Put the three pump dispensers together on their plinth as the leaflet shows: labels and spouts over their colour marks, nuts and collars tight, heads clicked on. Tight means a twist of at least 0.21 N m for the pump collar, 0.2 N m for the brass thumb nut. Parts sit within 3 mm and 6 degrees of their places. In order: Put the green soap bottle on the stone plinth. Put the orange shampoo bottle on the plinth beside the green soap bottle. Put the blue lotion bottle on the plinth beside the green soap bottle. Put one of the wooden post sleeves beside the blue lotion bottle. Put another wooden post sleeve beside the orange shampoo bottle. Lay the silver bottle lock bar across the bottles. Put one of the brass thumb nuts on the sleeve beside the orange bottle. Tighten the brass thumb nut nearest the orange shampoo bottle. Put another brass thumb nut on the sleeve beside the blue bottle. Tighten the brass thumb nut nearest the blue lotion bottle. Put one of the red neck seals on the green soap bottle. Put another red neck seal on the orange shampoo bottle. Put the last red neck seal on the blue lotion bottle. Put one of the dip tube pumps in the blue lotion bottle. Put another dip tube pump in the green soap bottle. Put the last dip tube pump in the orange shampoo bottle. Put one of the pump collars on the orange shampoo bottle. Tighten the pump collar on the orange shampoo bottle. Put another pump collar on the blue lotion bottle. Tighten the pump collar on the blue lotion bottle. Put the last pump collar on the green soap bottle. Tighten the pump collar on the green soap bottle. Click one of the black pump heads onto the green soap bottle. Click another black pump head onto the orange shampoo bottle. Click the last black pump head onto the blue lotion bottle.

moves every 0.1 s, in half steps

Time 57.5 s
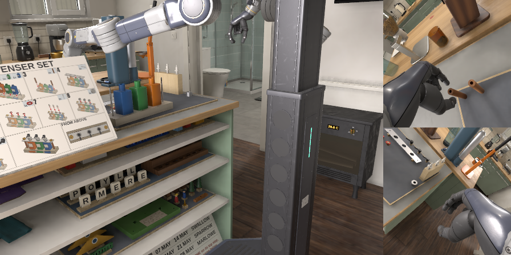C519 R554527648500600500413500550034t515522624i524572626m506571625r490540566l479539559e633522608 L367568591500600500582500443017t515476624i516430625m506457574r490460566l479461560e436512513

L502516496
hold
hold
hold
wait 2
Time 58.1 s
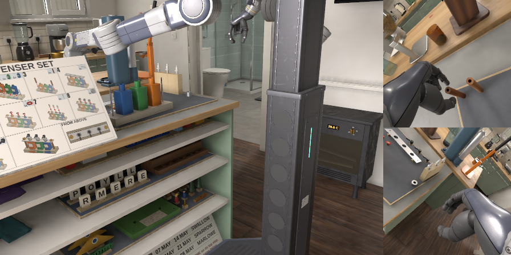C519 R554527648500600500413500550034t515522624i524572626m506571625r490540566l479539559e633522608 L367570591500600500582500443017t515476624i516430625m506457574r490460566l479461560e437513513

L504500496
hold
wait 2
L502496498
Lt500496500i499502500
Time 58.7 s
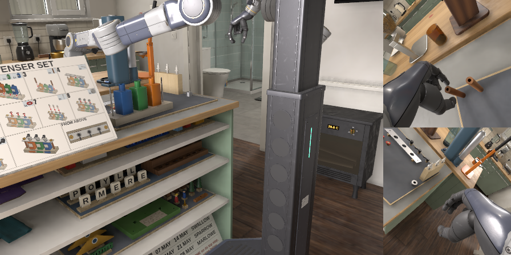C519 R554527648500600500413500550034t515522624i524572626m506571625r490540566l479539559e633522608 L367571591500600500582500443017t515476624i516430625m506457574r490460566l479461560e436513513

Lt500495500i499503500
L500498498i500503500
Lt500496500i500504500
L502498498t500497500i500504500
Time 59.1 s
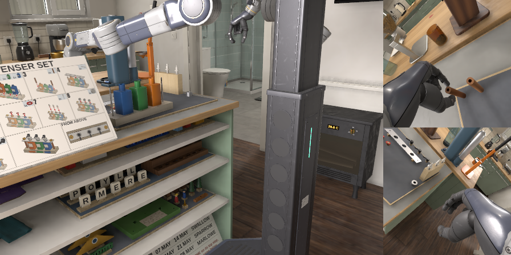C519 R554527648500600500413500550034t515522624i524572626m506571625r490540566l479539559e633522608 L367570591500600500582500443011t515471624i515433625m506457574r490460566l479461560e437513513

Lt500497500i500504500
Lt500497500i500504500
Lt500497500i501504500
Lt500497500i501504500
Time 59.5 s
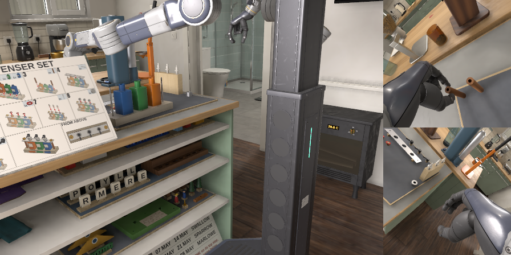C519 R554527648500600500413500550034t515522624i524572626m506571625r490540566l479539559e633522608 L367570591500600500582500443005t515467624i515438625m506457574r490460566l479461560e437513513

Lt500496500i501504500
Lt500498499i500502499r500500499
Lt500493498i500507498m500500498r500499498l500499498
Lt501488496i501512496m500500497r500500497l501500497
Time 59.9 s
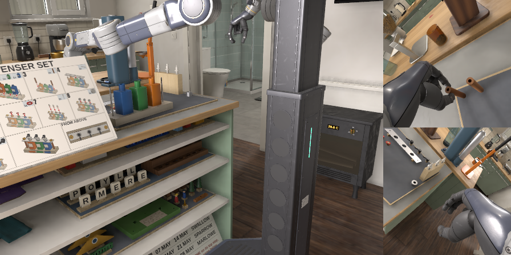C519 R554527648500600500413500550034t515522624i524572626m506571625r490540566l479539559e633522608 L367570591500600500582500443004t515466624i516439625m506457574r490460566l479461560e437513513

Lt501487496i502513496r500500497l501500497
L502496498t502486496i502513496m500500497r500500497l501499497
L502482498m500500497r500500497l501499497
L502462498m500500497r500500497e494478497
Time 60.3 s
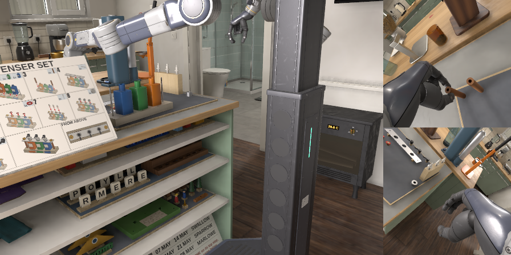C519 R554527648500600500413500550034t515522624i524572626m506571625r490540566l479539559e633522608 L367569591500600500582500443002t515465624i516441625m506456570r490460562l479460556e436512513

L503444494i502513495m500500497r500500497l500500498e489470489
L511432487
L531428471500502500500m500500497r500499497l500500498
L551434449500504500500
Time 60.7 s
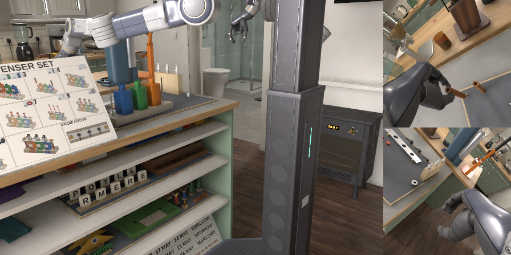C519 R554527648500600500413500550034t515522624i524572626m506571625r490540566l479539559e633522608 L370556588499600500582500442002t515465624i516441625m506456567r490460559l479460553e433507505

L564444434500506498500m500500497r500499498l500499498e488496401
L571452427500508498500e495494402
L573456427500508498500e501494407
L575460426500506498500m500499498r500499499l500499499e508496413
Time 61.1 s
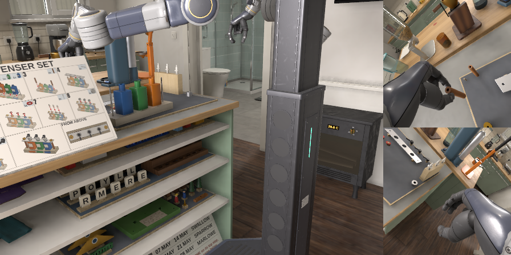C519 R554527647500600500413500550034t515522624i524572626m506571625r490540566l479539559e633522608 L384545573499600501579501439002t515465624i516441625m507456564r490459557l478459552e432506483

L575464426500506498500e514500418
L575466426500508498500e519498422
L577470424500508498500r499498499e523498425
L579472422498508498500e529502423
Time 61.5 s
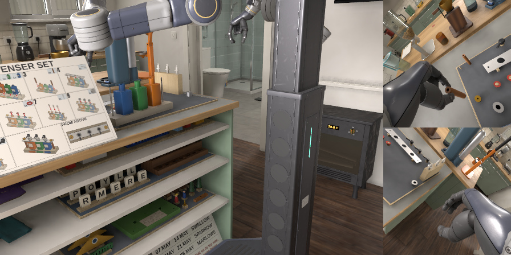C519 R554527648500600500413500550034t515522624i524572626m506571625r490540566l479539559e633522608 L401537558499600501576501435003t515465624i516441625m507455563r490458556l478458551e436506464

L579474422500506498500e533504430
L577478424500506496500e537504430
L575486426500508496500e544508432
L570494433500508498500e546512439
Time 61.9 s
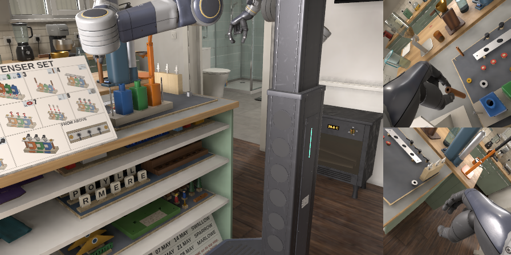C519 R554527648500600500413500550034t515522624i524572626m506571625r490540566l479539559e633522608 L417533541499600501573501431003t515465624i516441625m507455563r490457556l478458551e444507448

L548510455
L524520478
L507514491
L502504498
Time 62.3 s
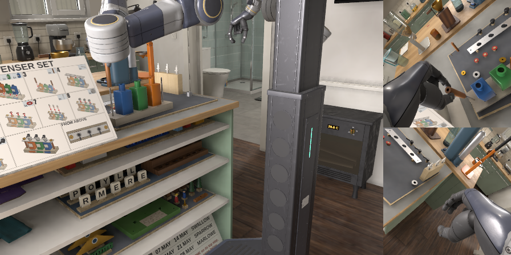C519 R554527648500600500413500550034t515522624i524572626m506571625r490540566l479539559e633522609 L424535535500600501571501430003t515465624i516441625m507455563r490457556l478458551e450511442

hold
hold
L502500498
L502502498
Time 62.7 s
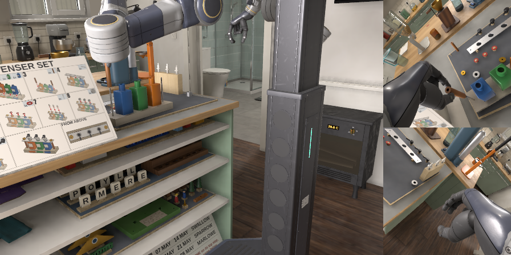C519 R554527648500600500413500550034t515522624i524572626m506571625r490540566l479539559e633522608 L424536535500600501571500430003t515465624i516441625m507455563r490457556l478458551e450511442

L502506500
L502508500
L502512498
L500514498
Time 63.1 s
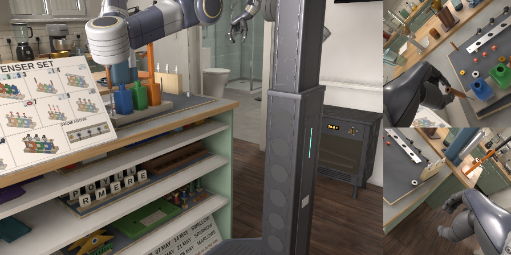C519 R554527648500600500413500550034t515522624i524572626m506571625r490540566l479539559e633522608 L424538535500600501571500430003t515465624i516441625m507455563r490457556l478458551e451512442

L502514498
L502512498t503486495i502512496
hold
hold
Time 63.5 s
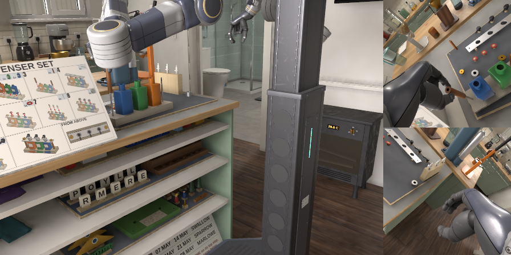C519 R554527648500600500413500550034t515522624i524572626m506571625r490540566l479539559e633522608 L424540535500600501571500430002t516465624i516441625m507455563r490457556l478458551e452514442

hold
hold
hold
L502500500
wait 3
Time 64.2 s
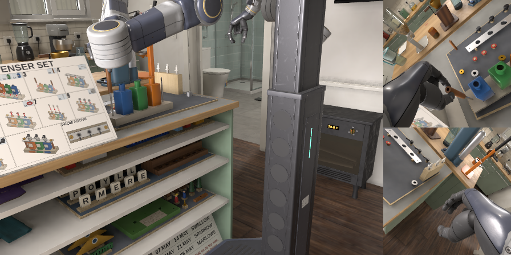C519 R554527648500600500413500550034t515522624i524572626m506571625r490540566l479539559e633522608 L424540535500600501571500430002t516465624i516440625m507455563r490457556l478458551e451514442

L500500500
hold
L500504500
L500506498
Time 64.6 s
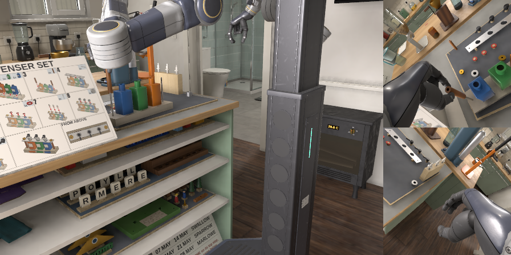C519 R554527648500600500413500550034t515522624i524572626m506571625r490540566l479539559e633522608 L424541536500600500571500430002t516465624i516440625m507455563r490457556l478458551e451514442

L502506498
L502504498
hold
hold
hold
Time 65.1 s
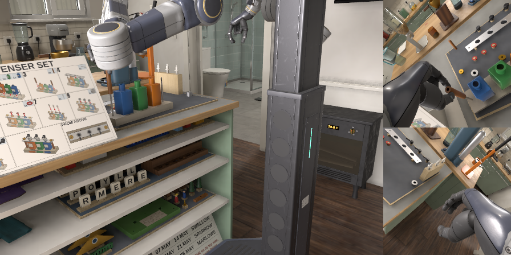C519 R554527648500600500413500550034t515522624i524572626m506571625r490540566l479539559e633522608 L424542535500600501571500430002t516465624i516440625m507455563r490457556l478458551e452515442

L502500496502500502500
L503504492506500503500
L503516494
L502532496e515516492
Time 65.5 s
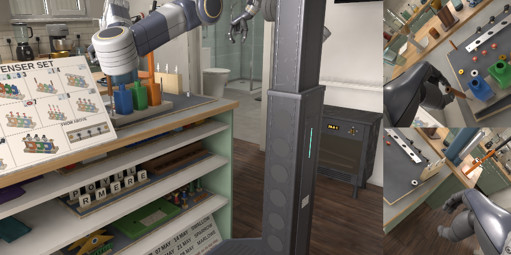C519 R554527648500600500413500550034t515522624i524572626m506571625r490540566l479539559e633522608 L424543535499600503571503430002t516465624i516440625m507455563r490457556l478458551e454518440

L500556498e520526494
L500572498e526540496
L502566500e524538498
R502498498 L502550498
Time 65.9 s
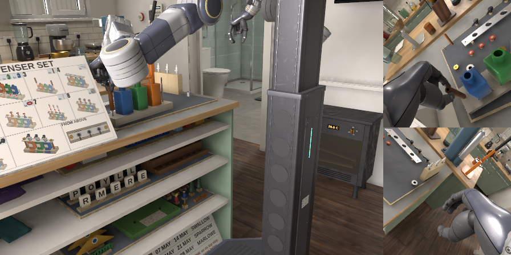C519 R554527648500600500413500550034t515522624i524572626m506571625r490540566l479539559e633522609 L424557535499600503571503430002t516465624i516440625m507455563r490457556l478458551e459524439

L502536498
L502526498
L502512498
Lt501487496
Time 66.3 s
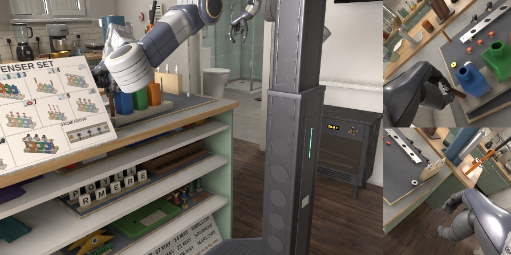C519 R554527648500600500413500550034t515522624i524572626m506571625r490540566l479539559e633522608 L424563535499600503571503430002t516465624i516440625m507455563r490457556l478458551e462528439

hold
hold
Lt501493498i501507498
Lt501500500i500499500
Lt500501500i500498500
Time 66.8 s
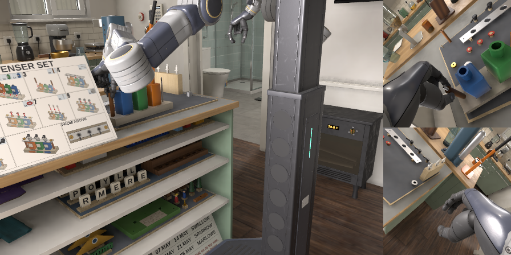C519 R554527648500600500413500550034t515522624i524572626m506571625r490540566l479539559e633522608 L424563535499600503571503430003t516466624i516440625m507455563r490457556l478458551e462528439

L500498498t500503500i499497500
L500484498t500504500i500497500
L502464498t500506500i500495500m500500502r500501502l500501501
L502440500t500505500i500496500m500503504r501504504l501503503
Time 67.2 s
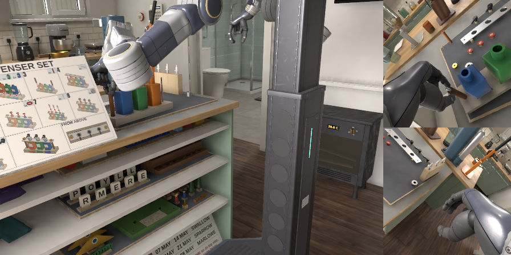C519 R554527648500600500413500550034t515522624i524572626m506571625r490540566l479539559e633522608 L424559535499600503571503430010t516470624i515436625m507455563r490457556l478458551e461526439

L500424502m500500505r500501505l500501504e466456505
L491434513t500502500m500500504r500501503l501501503
L479456530500498500500t500503500i500498500m500499507r500499505l501500506
L459478556498496500500
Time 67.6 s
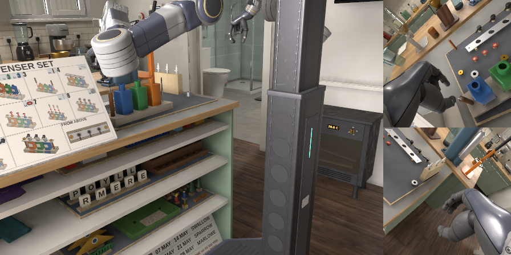C519 R554527647500600500413500550034t515522624i524572626m506571625r490540566l479539559e633522608 L421546538499600503572503430014t515473624i515432625m507456569r490459561l479460556e452518443

L445490576498494500500m499500505e433476577
L440500584500494500500r500500502e440478584
L438504586500494500500e450486585
L438510584500492500500m500500501r500501501e458488588
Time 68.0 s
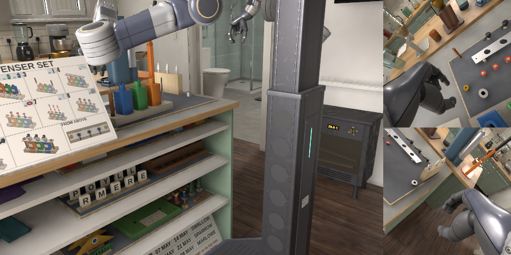C519 R554527648500600500413500550034t515522624i524572626m506571625r490540566l479539559e633522608 L408546556500600502574501433017t515475624i515431625m506456574r490459565l479461559e439514461

L440512584500492502500r500501501e465486594
L440516584500494502500e473490593
L438520584500494500500e481492594
L438522582500492502500e487490596
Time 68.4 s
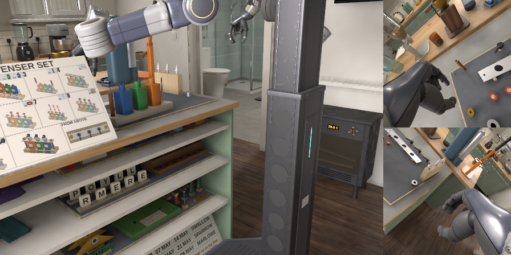C519 R554527648500600500413500550034t515522624i524572626m506571625r490540566l479539559e633522608 L395549575501600501578500437017t515475624i515431625m506456574r490460566l479461559e433511482

L438524582500492502500e494490603
L439530580500494502500e502494606
L443536578500494502500e513496609
L450546565500494502500e520500603
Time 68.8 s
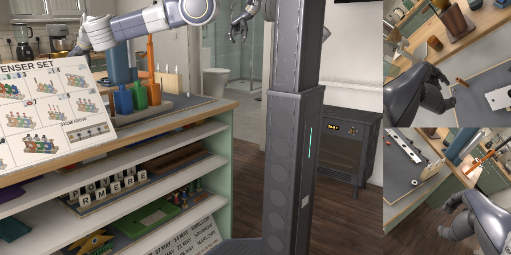C519 R554527648500600500413500550034t515522624i524572626m506571625r490540566l479539559e633522608 L382556593501600500581499441017t515475624i515431625m506456574r490460566l479460559e433509504

L461552550
L476550524
L490546505
L497538494
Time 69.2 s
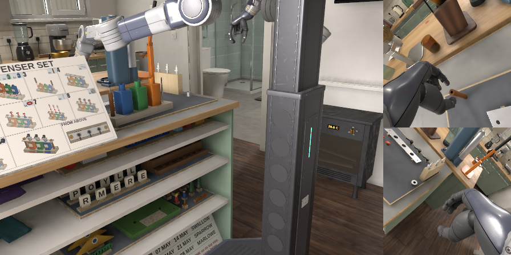C519 R554527648500600500413500550034t515522624i524572626m506571625r490540566l479539559e633522608 L377566601501600500582499442017t515475624i515431625m506456574r490460566l479460559e437511517

L499530494500498502500
L499516494
hold
hold
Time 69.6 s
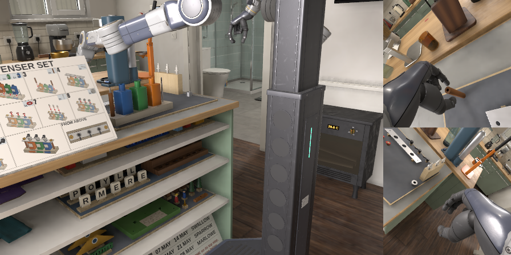C519 R554527648500600500413500550034t515522624i524572626m506571625r490540566l479539559e633522608 L377570601500600500582500443017t515475624i515431625m506456574r490460566l479460559e438513517

hold
hold
hold
L502500496
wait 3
Lt500496500i500505500
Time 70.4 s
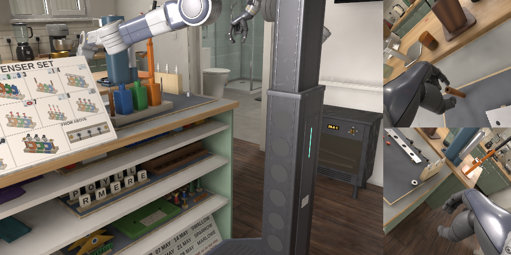C519 R554527648500600500413500550034t515522624i524572626m506571625r490540566l479539559e633522608 L377571600500600500582500443017t515475624i515431625m506456574r490460566l479460559e438513517

hold
Lt500496500i500505500
Lt500496500i500505500
Li500505500
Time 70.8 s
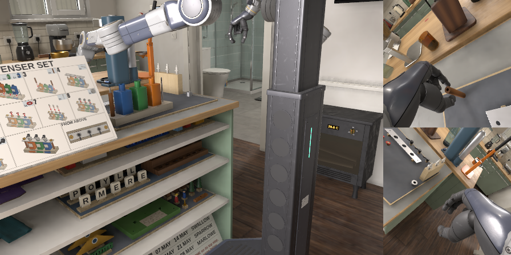C519 R554527648500600500413500550034t515522624i524572626m506571625r490540566l479539559e633522608 L377571600500600500582500443010t515471624i516436626m506456574r490460566l479460559e438513517

Lt499497500i500506500
Lt499497500i500506500
Lt500496500i501506500
Lt501497499i501504498
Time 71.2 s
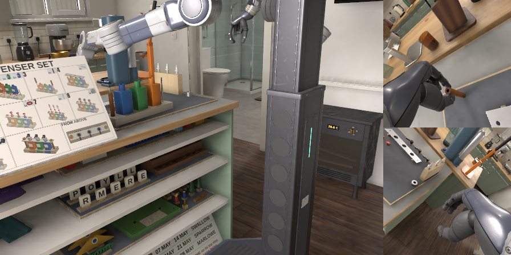C519 R554527648500600500413500550034t515522624i524572626m506571625r490540566l479539559e633522608 L377570600500600500582500443005t515469625i516441626m506456574r490460566l479460559e438513517

Lt501492497i501509496m500500498r500500498l500500498
Lt502487495i502513494m500500497r500500497
Lt502486495l500500497
L502490496t502486496m500500497r500500497
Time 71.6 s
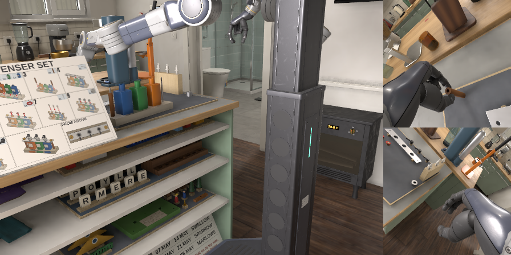C519 R554527648500600500413500550034t515522624i524572626m506571625r490540566l479539559e633522608 L377571600500600500582500443004t515468624i516443625m506456572r490460563l479460557e438513517

L502474496m500500497r500500497l501499498
L502454496i502512496m500500497l501499498
L506438495m500500497r500500497l501499498
L524432494e486470481
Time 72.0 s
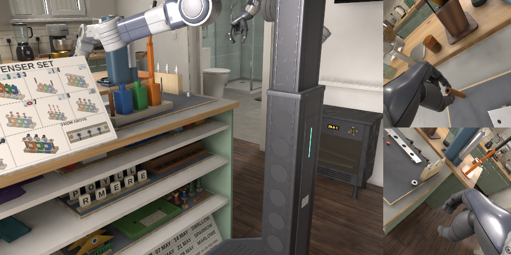C519 R554527648500600500413500550034t515522624i524572626m506571625r490540566l479539559e633522608 L377564600500600500582500443003t515468624i516443625m506456569r490460561l479460555e437510515

L555436489i502513495m500500497r500499497l500500498
L581442484
L593450481m500500497l499500498
L598456478m500500497r499499498e490490463
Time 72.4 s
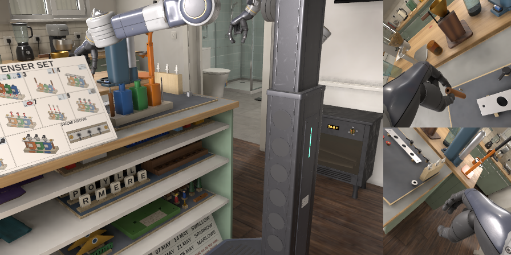C519 R554527648500600500413500550034t515522624i524572626m506571625r490540566l479539559e633522608 L392549598499600500582501443003t515467624i516443625m506456566r491459558l479459553e433507505

L601462480e493488471
L603464480m500499498r499499499l500499499e496492478
L605468480e497490490
L605470480e498490498
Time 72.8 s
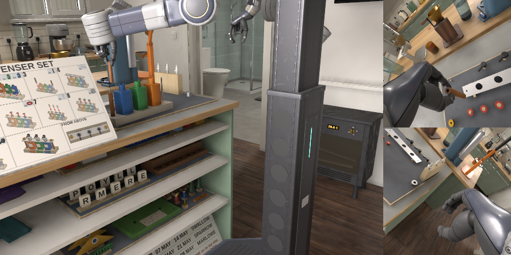C519 R554527648500600500413500550034t515522624i524572626m506571625r490540566l479539559e633522608 L414541594499600501582501443004t515467624i516443625m506455563r490458556l478459551e432505500

L605470480e498488504
L605472480e502492516
L607476480e502490522
L607478482e503490528
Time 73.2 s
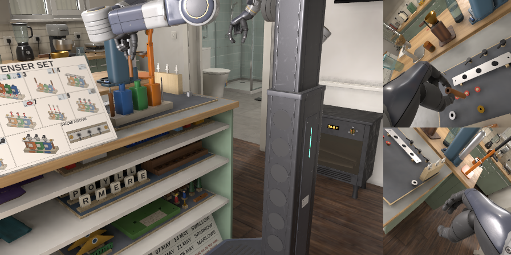C519 R554527648500600500413500550034t515522624i524572626m506571625r490540566l479539559e633522608 L437536589499600500582501443004t515467624i516443625m506455563r490458556l478458551e432502501

L607480482e506490538
L607486482e508490545
L603492482e509476547
L581502484e508458537
